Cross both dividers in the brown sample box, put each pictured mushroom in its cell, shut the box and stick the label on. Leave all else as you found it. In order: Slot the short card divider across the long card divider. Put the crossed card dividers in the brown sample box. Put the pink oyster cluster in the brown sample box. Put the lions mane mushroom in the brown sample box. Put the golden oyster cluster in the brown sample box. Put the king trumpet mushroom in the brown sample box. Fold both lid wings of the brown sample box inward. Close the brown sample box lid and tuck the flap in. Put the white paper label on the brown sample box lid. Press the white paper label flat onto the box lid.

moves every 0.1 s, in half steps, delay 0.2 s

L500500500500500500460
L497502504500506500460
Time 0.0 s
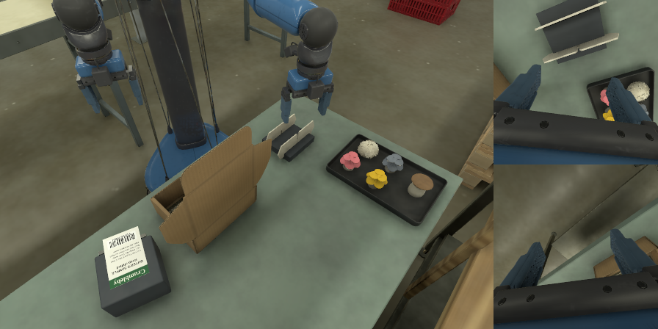C550 R417617397500600500596500528094e385581467 L535629399500600500596500528094e501569471

L497504510500514500460
L494510515500522500500
L493512519500530500460
L493514523500534500460
L493514523500534500472
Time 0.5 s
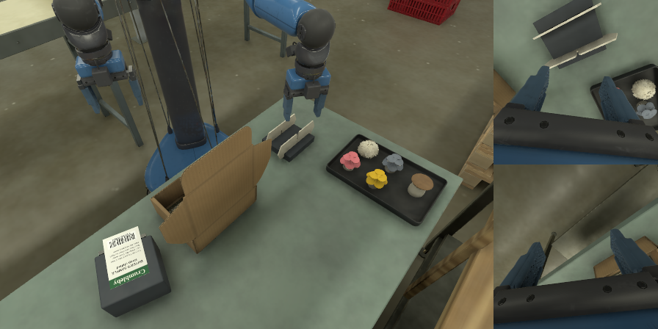C550 R417617397500600500596500528094e385581467 L534631402500600500599500512058e499571474

L491516523500534500500
L493514521500534500500
L493516523500534500500
L493514521500534500500
L491516523500534500500
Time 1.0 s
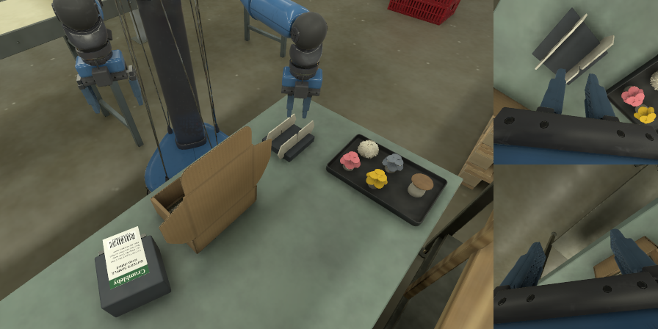C550 R417617397500600500596500528094e385581467 L532635407500600500598500482030e497574479

L493514523500534500500
L493516523500534500500
L493514521500534500500
L491514523500532500500
L491514521500532500500
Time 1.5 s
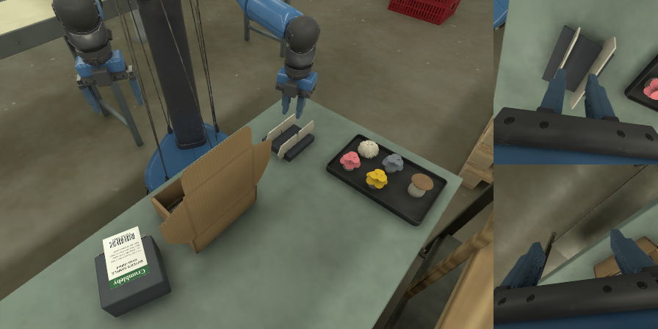C550 R417617397500600500596500528094e385581467 L530640413500600500587500451030e495577485

L493514519500528500500
L496508514500522500500
L497504510500512500500
L499502504500504500500
hold
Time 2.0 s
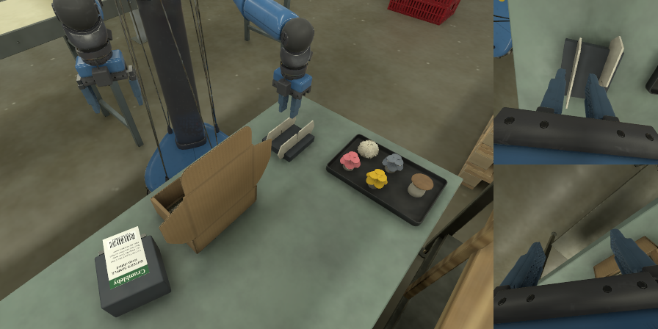C550 R417617397500600500596500528094e385581467 L528643418500600500572500430030e493579490

hold
L500502500500500500488
L500520500
L498536500
L500540498
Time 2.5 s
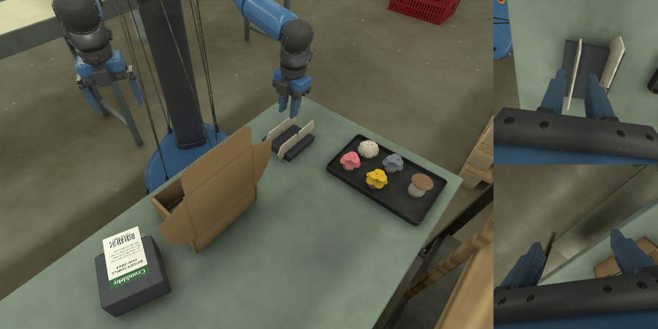C550 R417617397500600500596500528094e385581467 L528644418500600500571500430030e492579490

L500536498
L500532500
L500528500
L500516500
hold
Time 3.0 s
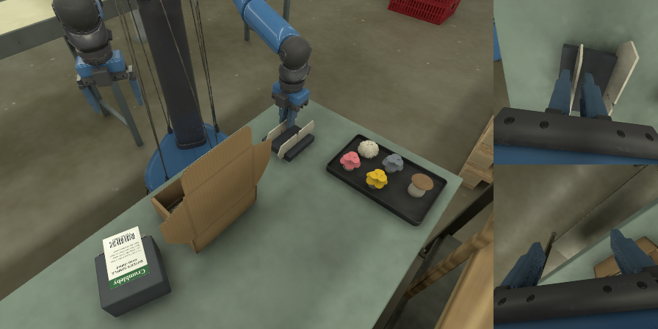C550 R417617397500600500596500528094e385581467 L528654418500600500571500430018e493578488

hold
L500500502500500500496
hold
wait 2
L500498500500500500496
hold
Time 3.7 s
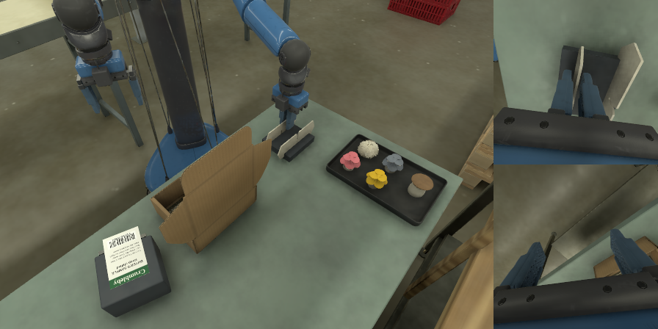C550 R417617397500600500596500528094e385581467 L528656418500600500571500430014e493578488

L500500500500500500497
hold
L500500500500500500497
hold
L500496500
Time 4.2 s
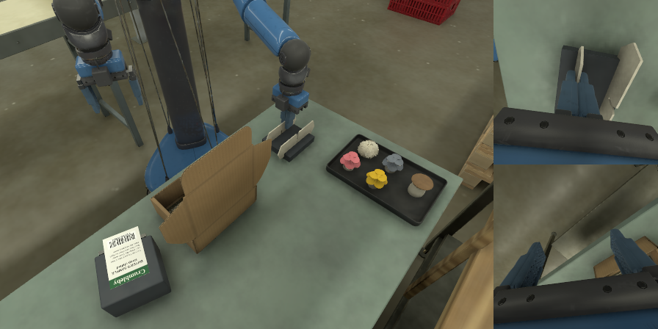C550 R417617397500600500596500528094e385581467 L528655418500600500571500430005e493578488

L500472500
L498446500
L494430499502492500505
L490430501502484502500
L488450500501474504500
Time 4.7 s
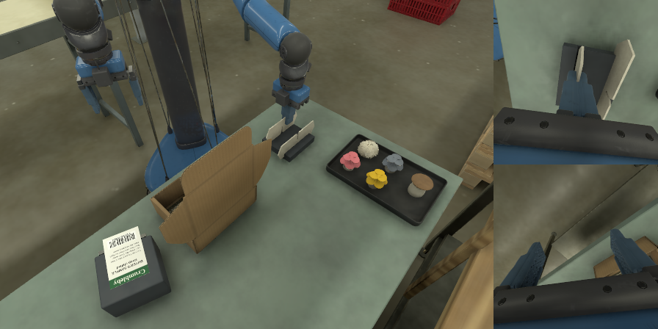C550 R417617397500600500596500528094e385581467 L528647418500600500572500430002e492579490

L484476498503466505500
L484488496503464505500
L488492496504464503500
L490494497504462503500
L492494497504462501500
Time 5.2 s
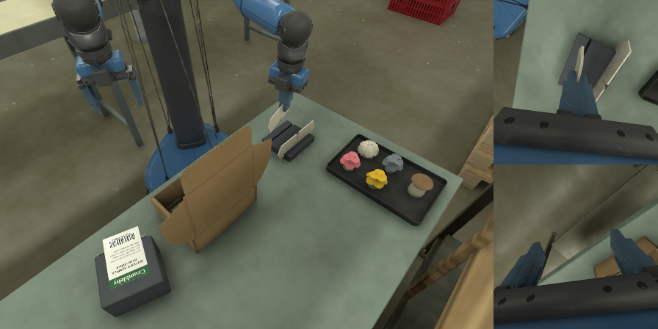C550 R417617397500600500596500528094e385581467 L524638418497600501587503450002e492579489

L496494497502464500500
L500496498502464498500
L505496497502464498500
L507496497502464498500
L509496495501464496500
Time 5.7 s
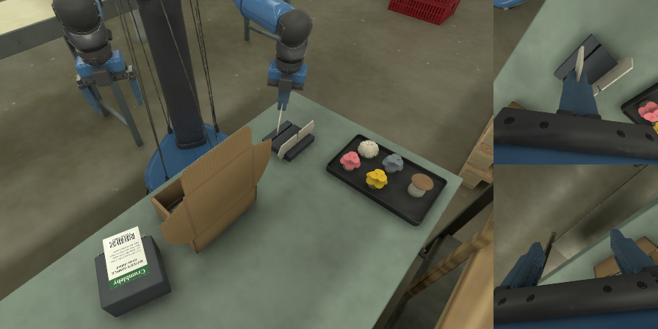C550 R417617397500600500596500528094e385581467 L523636417496600503599505484002e492578488

L513496494501462496500
L517496494499462496500
L521498495499464496500
L519500493499464496500
L516500488499464496500
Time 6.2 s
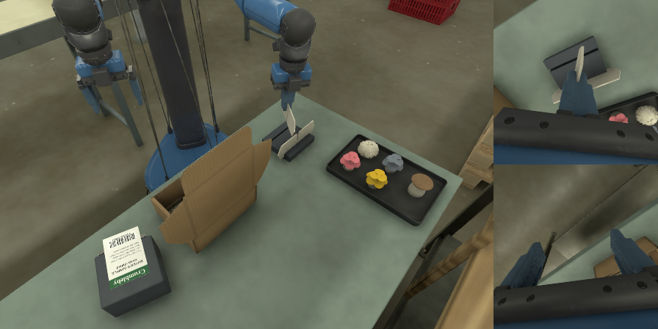C550 R417617397500600500596500528094e385581467 L526635415498600502598502520002e493578486

L512502486498464498500
L509504483498464498500
L505506481498464498500
L501506478498464500500
L499506482498472500500
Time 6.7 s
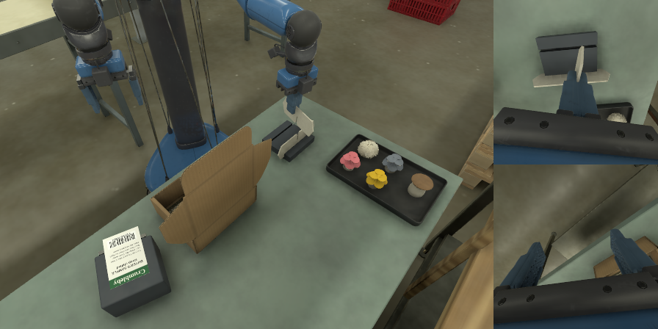C550 R417617397500600500596500528094e385581467 L530636412500600501585499552002e495576483

L498506488500480500500
L499502494500490500500
hold
hold
hold
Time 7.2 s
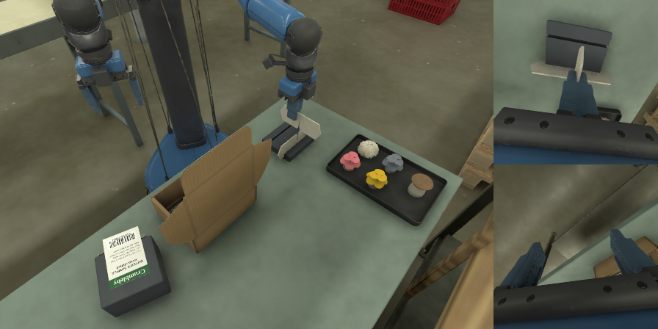C550 R417617397500600500596500528094e385581467 L530638408500600501571499571002e496575480

hold
L500512500500498500500
L498526500
L498530500
L500526500
L500524500
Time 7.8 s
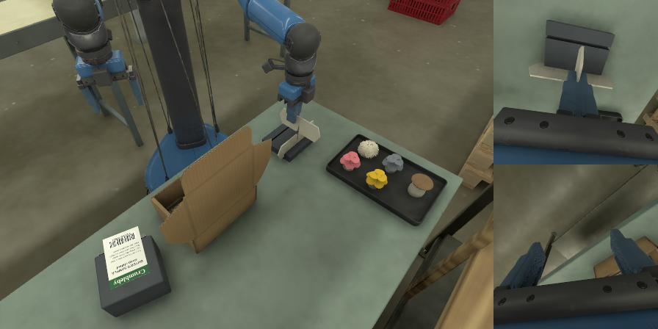C550 R417617397500600500596500528094e385581467 L530641408500600500570500571002e496575480

L500522502
L500522502
L500522500
L500520500
L500516500
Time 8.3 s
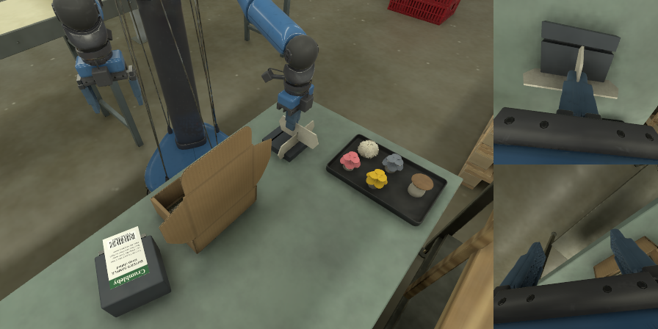C550 R417617397500600500596500528094e385581467 L530649408500600500570500571002e497574479

hold
hold
L500500500
hold
L500500500500500502524
hold
